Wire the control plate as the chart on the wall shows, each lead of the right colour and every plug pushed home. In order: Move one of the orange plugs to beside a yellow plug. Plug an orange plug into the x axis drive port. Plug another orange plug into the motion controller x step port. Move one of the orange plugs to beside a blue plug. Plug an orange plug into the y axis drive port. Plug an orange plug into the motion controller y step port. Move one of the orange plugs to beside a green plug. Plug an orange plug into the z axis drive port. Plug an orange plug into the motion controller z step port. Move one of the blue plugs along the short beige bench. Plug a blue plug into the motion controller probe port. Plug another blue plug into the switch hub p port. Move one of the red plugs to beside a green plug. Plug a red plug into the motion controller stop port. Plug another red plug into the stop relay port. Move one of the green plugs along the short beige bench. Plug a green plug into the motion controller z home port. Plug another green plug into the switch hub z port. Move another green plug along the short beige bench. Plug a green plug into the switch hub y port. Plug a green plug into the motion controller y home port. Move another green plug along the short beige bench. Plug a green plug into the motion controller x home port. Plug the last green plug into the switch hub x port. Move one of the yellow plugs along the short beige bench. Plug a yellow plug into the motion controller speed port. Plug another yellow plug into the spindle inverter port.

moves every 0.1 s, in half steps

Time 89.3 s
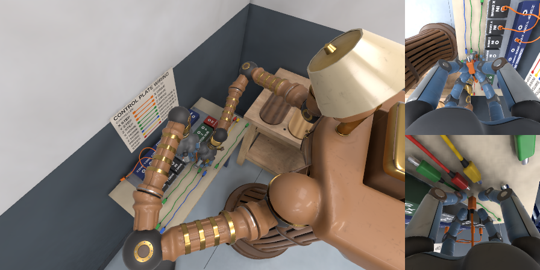C557 R491795385453586483466464413043t500469679i531500679m500531679r469500679e570696483 L480712358500600500401500484012t500515677i516492675m503484676r485505675e462651256

Lt504471478m479538468
Lt504471478i467528473
Lt504471478
Rt500502500i498500500m500498500r502500500 Lt504470478
Rt500505500i495500500m500496500r505500500 Lt504470478
Rt500505500i495500500m500495500r505500500 Lt504470478
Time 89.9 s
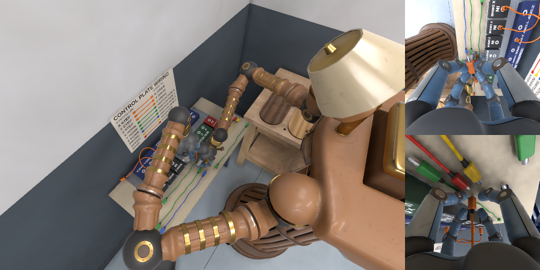C557 R491795385453586483466464413039t500471679i529500679m500530679r470500679e570696483 L480712358500600500401500484012t500515677i516492675m503484676r485505675e462651256

Rt500505500i495500500m500495500r505500500 Lt504470478m478538468
Rt500505500i495500500m500495500r506500500 Lt504470478
Rt500505500i495500500m500495500r506500500 Lt504470478
Rt500505500i494500500m500495500r506500500 Lt505470477
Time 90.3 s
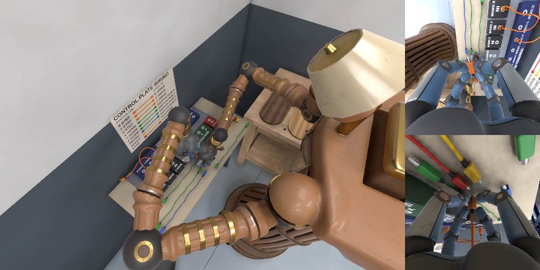C557 R491795385453586483466464413027t500478679i523500679m500524679r477500679e570696483 L480712358500600500401500484012t500515677i516492675m502484676r485505675e462651256

Rt500505500i494500500m500495500r506500500 Lt505470477
Rt500505500i494500500m500495500r506500500 Lt505470477
Rt500505500i494500500m500495500r506500500 Lt505470477
Rt500505500i494500500m500495500r507500500 Lt505470477
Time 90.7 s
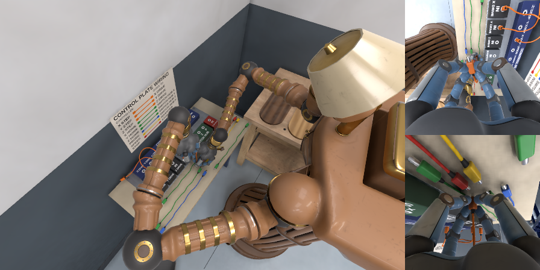C557 R491795385453586483466464413017t500483679i518500680m500519679r482500680e570696483 L480712358500600500401500484012t500515677i516492675m502484676r485505675e462651256

Rt500505498i492500496m500493497r508500496 Lt505470477
Rt500516489i475500483m500476484r526500482 Lt505470477
Rt500527480i461500468m500461470r540500468 Lt505470477i466528472
Rt500530476i456500462m500458465r543500463 Lt505470477
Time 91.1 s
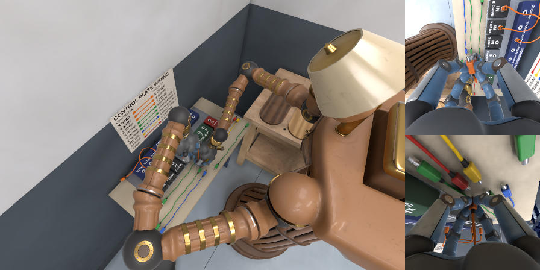C557 R491795385453586483466464413011t500486678i516500679m500516678r486499678e570696483 L480712358500600500401500484012t500515677i516492675m502484676r485505675e462651256

Rt500529478i457500464m500460468r542501465 Lt505470477
Rr541501466 Lt505470477
Rt500528479i457499464 Lt505470477
Lt505470477
Rt500523484i464499473m500467476r534501474 Lt505470477
Rt500509495i485500492m500486493r514500492 Lt505470477
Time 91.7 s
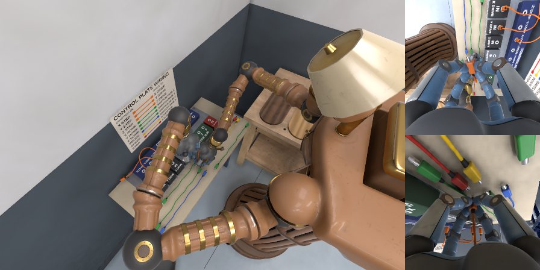C557 R491795385453586483466464413010t500486678i515500679m500516677r486500678e570696483 L480712358500600500401500484012t500515677i516492675m502484676r485505675e462651256

Rt500499500i501500500m500500501r499500500 Lt505470477
Rt500499500m500501500 Lt505470477
Rt500499499i501500499m500501499r499500499 Lt505470477
Rt500499499i501500499m500502499r499500499 Lt505470476
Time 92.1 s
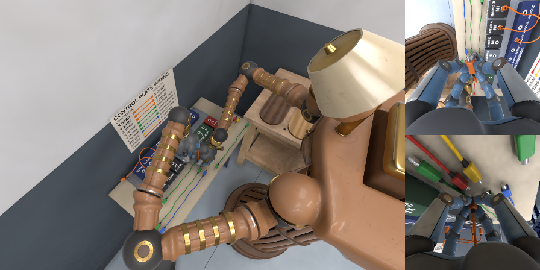C557 R491795385453586483466464413015t500483678i518500679m500518678r483499678e570696483 L480712358500600500401500484012t500515677i516492675m502484676r485505675e462651256

Rt500496499i505500499m500505499r495500499 Lt505470476
Rt500488500i512500499m500513500r487501500 Lt505470476
Rt500487501i513500500m500513501r486501501 Lt505470477
Rm500509501 Lt505470477
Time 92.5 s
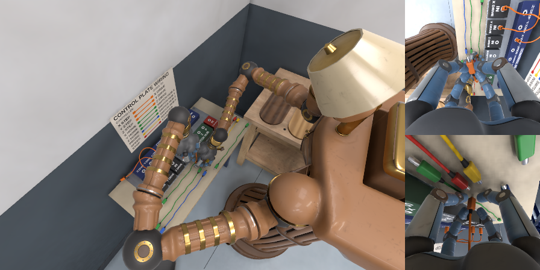C557 R491795385453586483466464413039t500471678i529500678m500529678r472500678e570696483 L480712358500600500401500484012t500515676i516492675m502484676r485505675e462651256

Rr495500501 Lt505470477
Lt505470477
Lt505470476m478538467
R511494503 Lt505470476
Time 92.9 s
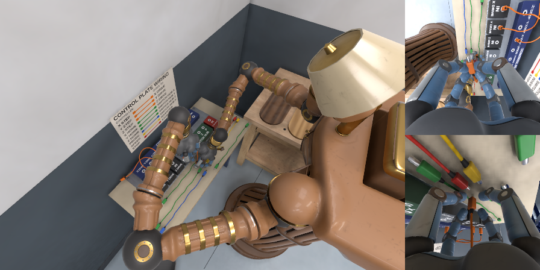C557 R491794385453586483466464413042t500469679i532500679m500531678r469500679e570696483 L480712358500600500401500484012t500515676i516492675m502484676r485505675e462651256

R524486508 Lt505470476
R540472515 Lt505470477
R554460518 L503498500t505470477
R553444519500504497500 L496502493t505470476
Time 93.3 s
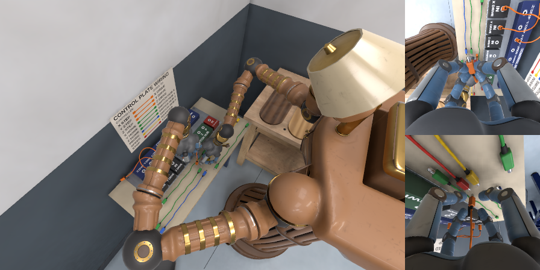C557 R499789388453586483467464413042t500469679i532500679m500531678r469500679e577693488 L480712358500600500401500484012t500515676i516492675m502484676r485505675e462651256

R542430516500508494500e514440515 L488510481t505470476
R520416507503512492500e487422504 L471524462t505470476
R497404500505516487500e466414490 L454534444t505470476
R480400493503522486500 L448540434t505470476
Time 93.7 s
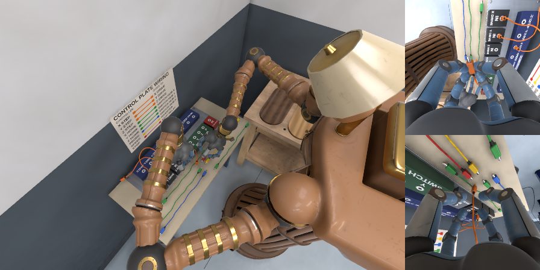C557 R504768391457590489455468417043t500469679i532500679m500531678r469500679e576678489 L472718348500600500401500484012t500515676i516492675m502484676r485505675e465657247

R469400487503526486500 L446542433t505470476e523534433
R457406483503530486500 L448544434t505470476e524532440
R444416478501536486500 L449546435t505470477e525534444
R428432471499542487500 L452552438t505470477e526538446
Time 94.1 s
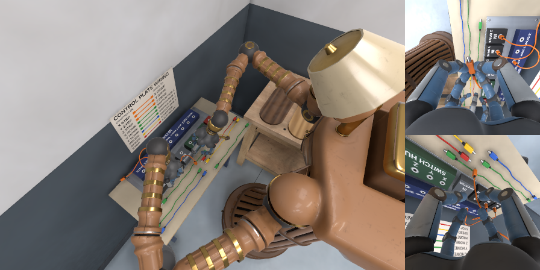C557 R495751388464593499435474428043t500469679i532500679m500531678r469500679e563663481 L461727335501600500401501484012t500515676i516492675m502484676r485505675e470665232

R418446467500544489500 L452554441500500503500t505470476e526538452
R411464462499546490500 L453558443t505470476e524540459
R408478459498546491500 L456560446t505470476e521540464
R408486459497546494500e426506413 L458564449t505470477e518538470
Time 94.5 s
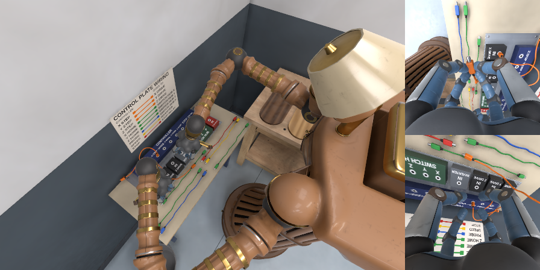C557 R473743379476597509410481460043t500469679i532500679m500531678r469500679e545660463 L448743321501600500401501484012t500515676i516492675m502484676r485505675e477673222

R408488462497546494500e432506411 L461566452t505470477e520540471
R407486463496546496500e437508408 L464568455t505470477e519538477
R410490463496546496500e443516406 L465574456t505470476r535475470e518542484
R414504465497542497500e448524404 L468576459t505470476e516542485
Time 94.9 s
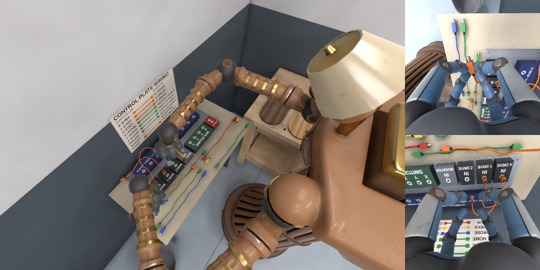C557 R452741370486598513401487495043t500469679i532500679m500531678r469500679e531662443 L439759310501600500401500484012t500515676i516492675m502484676r485505675e481682216

R421524467496538498500e454532409 L471578462t505470476e515544489
R442548478497530500500e468540429 L470580465t506470477e512546495
R468562489499518501500e481544455 L473580468t506470477e512542495
R487554498 L477580469t506470477e510544499
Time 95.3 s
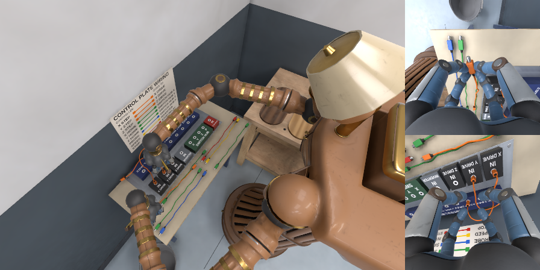C557 R441750366491599514402489514043t500469679i532500679m500531678r469500679e524669428 L433776303501600500401501484012t500515676i516492675m502484676r485505675e485691214

R499536501 L480578472t506470476e510546502
R503516503 L487572480501500501500t506470476e507540505
R504504502500500503500 L491562487t506470476
L496550493t506470477
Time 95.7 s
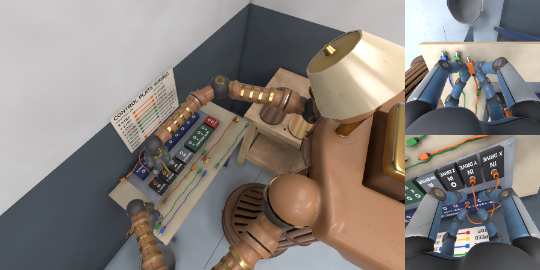C557 R440755366490598514402488514043t500469679i532500679m500531678r469500679e523672427 L428794298501600500401501484012t500515676i516492675m502484676r485505675e487700214

R503498500 L499538496t506470477
L501526499t506470476
L501514501t506470476
Lt506470476
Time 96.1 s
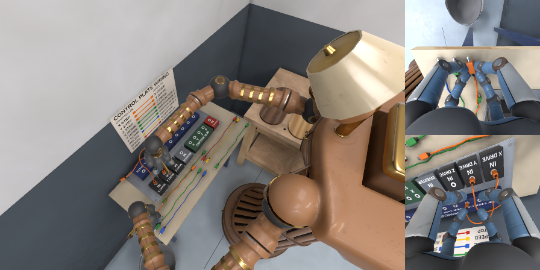C557 R440755366489598514402487514043t500469679i532500679m500531678r469500679e523672427 L428799297500600500401500484012t500515676i516492675m502484676r485505675e487704215

L503500500t506470476
Lt506470476
Lt506470477
Lt506469477
Lt506469476
L504496502t506469476
R506498500 Lt506469476m479539467
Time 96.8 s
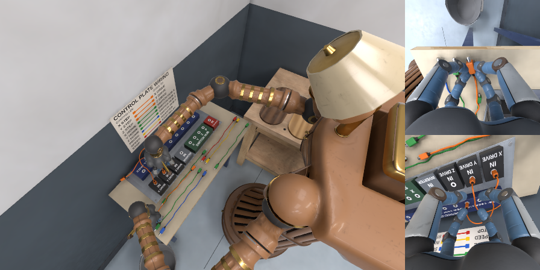C557 R440755366489598514402487514043t500469679i532500679m500531678r469500679e523672427 L428799297500600500401500484012t500515676i516492675m502484676r485505675e488704215

Lt506469476
Lt506469476
Lt506469476
Lt506469476
R503502503500498500500 Lt503482488i476512484m489526482r523485484
R503514503500496500500 Lt500498499i498502499m499503499r502498499
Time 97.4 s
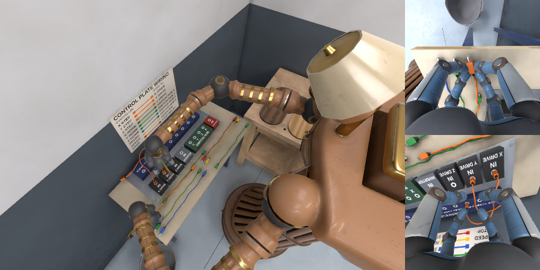C557 R440756366489598514402488513043t500469679i532500679m500531678r469500679e524672428 L428799297500600500401500484013t500516676i516492675m502484676r484506675e488704215

R503532500500490500500 L501492501t500501500i501500500m500499500r499500500
R503550500500484500500 L501478501t500501500i501501500m500499500
R503562503500480500500e500538497 L506460500t500501499i501501499m499499499r498499499
R503568503500480500500e500536494 L509436498503500497500t500502499i502501499m499498499r498499500e499470490
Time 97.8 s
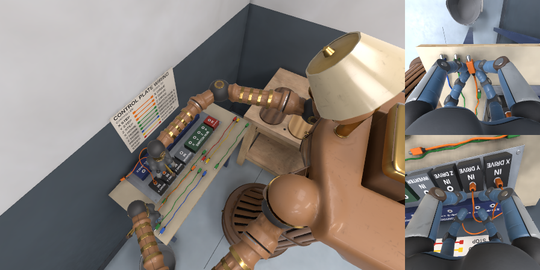C557 R440769366489599513401488501043t500469679i532500679m500531678r469500679e524678428 L429793297500600501401500484019t500519677i519491675m502481677r482506675e487702214

R504562502499488501500e500536492 L520424492507500493500t500509500i510504501m498490500r490497501e509466481
R504556502499498501500e499534487 L536422483516500488500t500513502i514505503m498487502r488496503e531478463
R504552502500506500500 L551434475525500483500i512507503m498490502r490496503e549496453
R501540499501514501500 L554442473526500481500t500505501i505505502r494497502
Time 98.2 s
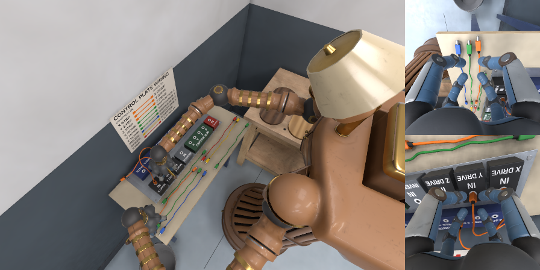C557 R440781366489599513401489501043t500469679i532500679m500531678r469500679e524685426 L437777294509599514402512485042t500531678i531497678m500470678r471502678e495696205

R503532497500516503500 L548454478523500481500
R503522500499514501500 L535468487518500487500i500502501
R501512504500508500500 L520482495509500492500
L510492499
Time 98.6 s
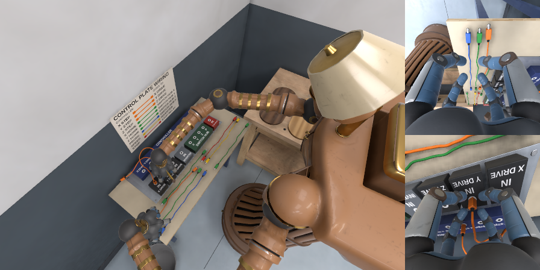C557 R440785366490599513401488509043t500469679i532500679m500531678r469500679e523689424 L443772292517596524403520487043t500531678i532500679m500469678r470501679e503698199

hold
L503498500501500499500
L503498500r499499500
hold
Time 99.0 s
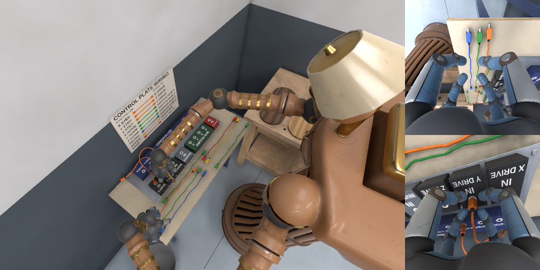C557 R440785366489599514401488509043t500469679i532500679m500531678r469500679e523689424 L443772291518595525403522487043t500531678i532500679m500469678r469500679e503698199

R504498502
Rt500502500i498500500m500499500r502500500
Rt500504500i496500500m500496500r505500500
Rt500504500i496500500
Rt500504500i495500500m500496500r505500500
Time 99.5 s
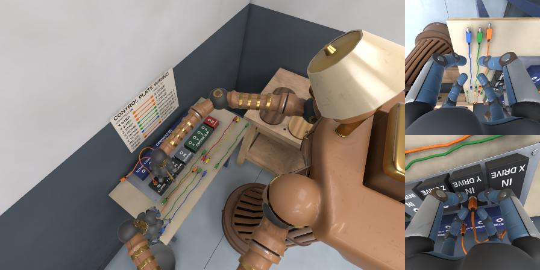C557 R440786366489599514401488509037t500473679i529500679m500529678r473500679e523689424 L443772291518595525403522487043t500531678i532500679m500469678r469500679e503698199

Rt500504500i495500500m500496500r505500500
Rt500504500i495500500m500496500r505500500
Rt500504500i495500500m500496500r505500500
Rt500504500i495500500m500496500r506500500
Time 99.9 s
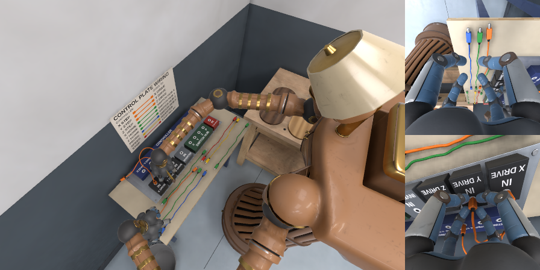C557 R440786366489599514401488509029t500477679i524500679m500525678r477500679e523689424 L443772291518595525403522487043t500531678i532500679m500469678r469500679e503698199

Rt500504500i495500500m500496500r506500500
Rt500504500i495500500m500496500r506500500
Rt500504500i495500500m500496500r506500499
Rt500504500i495500499m500495500r506500499
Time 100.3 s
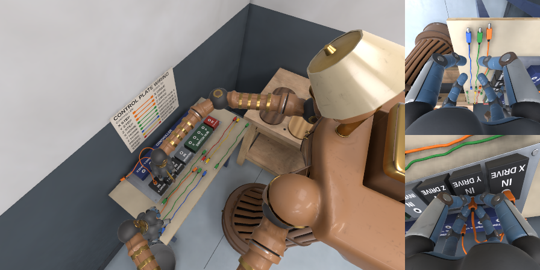C557 R440786366489599514401488509018t500482679i519500679m500520679r484500679e523689424 L443772291518595525403522487043t500531678i532500679m500469678r469500679e503698199

Ri499500499m500495500r504500499
R503498500t500499500i500500499m500495500r501500499
Rm500495500
Rt500506497i491500496m500493496r509500495
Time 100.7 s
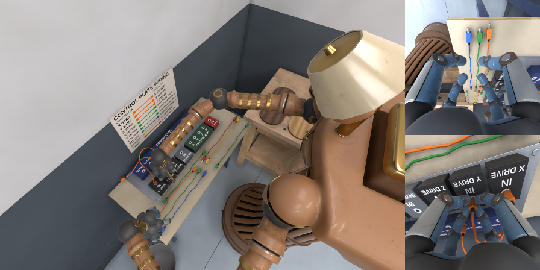C557 R440785366489599514401488509014t500482679i519500679m500516680r485500679e523689424 L443772291518595525403522487043t500531678i532500679m500469678r469500679e503698199

Rt500519489i474500484m500477484r527500483
Rt500529481i460500471m500463470r541500469
R503490500t500530479i459499468m500461467r542500466
R503478500t500524484i466499476m500468475r535500474
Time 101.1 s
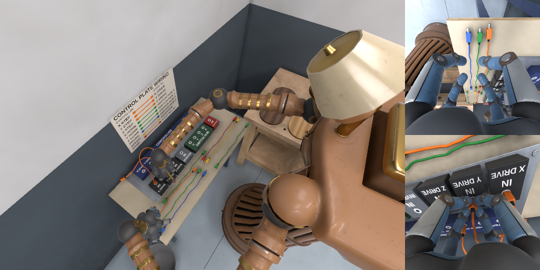C557 R440786366490599514401488509009t500485678i516501678m500514678r487500678e523689424 L443772291518595525403522487043t500531678i532500679m500469678r469500679e503698199

R501462501t500524484i465499475m500467475r536499473
R503446500t500527481i461499471m499463471r540499469
R508444500501498501500t500530478i458499466m499460466r543499464e500468506
R514452501501494501500t500527481i461499471m499463471r539499469e501470510
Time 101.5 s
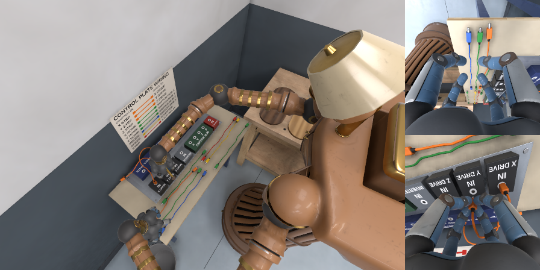C557 R441775366488598514401487508009t500485678i516500678m500514678r487500678e524684426 L443772291518595525403522487043t500531678i532500679m500469678r469500679e503698199

R528458501503484503500t500523485i467499477m500469477r534499475e503472519
R544464500504476504500
R555468501505470506500
R562476500507466507500
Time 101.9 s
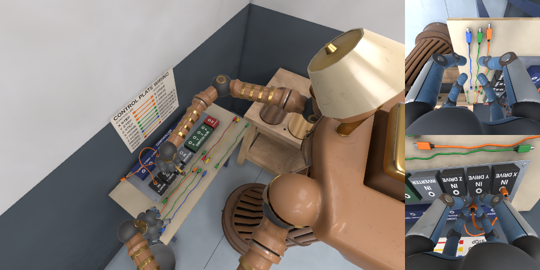C557 R450768366481597514402483488010t500485678i516500678m500514678r487500678e526677435 L443772291518595525403522487043t500531678i532500679m500469678r469500679e503698199

R561474498507466507500t500526482i463499472m499465472r538499471e517474539
R559476500505466506500t500529480i459500468m500461468r542500466e518472538
R561476501504466507500t500530479i458500466m500459466r543500464e520472536
R561476501504466507500t500530478 Le494498503
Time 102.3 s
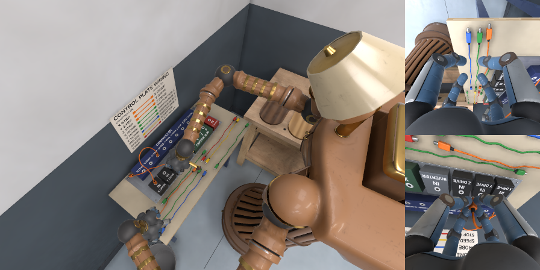C557 R463763366471595512411477461009t500486678i516501678m501514678r487500678e531670445 L443772291518595525403522487043t500531678i532500679m500469678r469500679e503699199

R561476501504466507500
R558474501502466509500 L503496500
R559480503502468509500
R554478502501470507500
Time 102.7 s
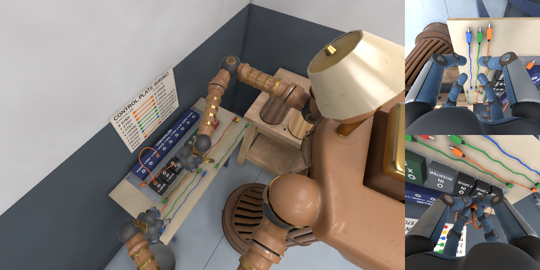C557 R473758366463592507423473442009t500486678i516501678m501514678r487500678e538665454 L443772291518595525403522487043t500531678i532500679m500469678r469500679e503698199

R541484500500478506500
R525490501500486503500
R514494501500492500500t500528480i460499468m499461468r541500466
R506496500500498500500t500523485i466499476m499468476r535500474
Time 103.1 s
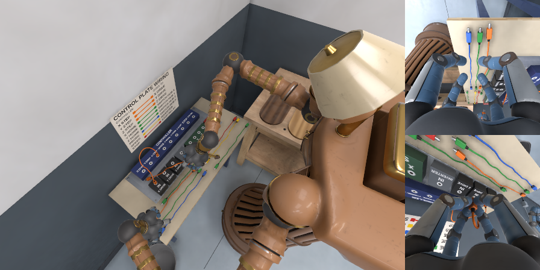C557 R479755366459591502432471432009t500485678i516500678m500514678r487500678e541663459 L443772291518595525403522487043t500531678i532500679m500469678r469500679e503698199

Rt500521486i468500478m499470478r532500477
hold
hold
hold
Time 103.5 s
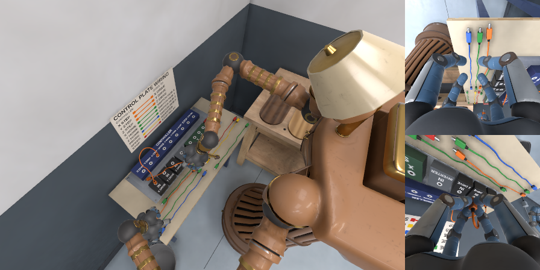C557 R479755365459591502432471433010t500485678i516501678m500514678r487500678e541663459 L443772291518595525403522487043t500531678i532500679m500469678r469500679e503698199

R499486501499498501500
R491472502500496503500e503482500
R484452501500494503500e504468499
R479436500500492503500e507466502
